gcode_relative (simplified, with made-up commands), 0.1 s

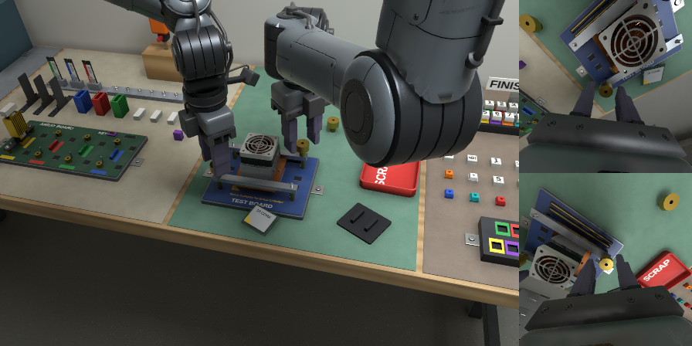R 320 -65 78, 0 0 -100, 71 -71 0, 38. L 233 70 78, 0 1 -100, -71 -71 -1, 38. Base. Camera -335 -205 608, 70 24 -67, 28 -96 -6

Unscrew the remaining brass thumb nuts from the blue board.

T1 G91 G1 X0.5 Y-0.4 Z-3.1
T2 G91 G1 X-0.1 Y0.5 Z-2.0
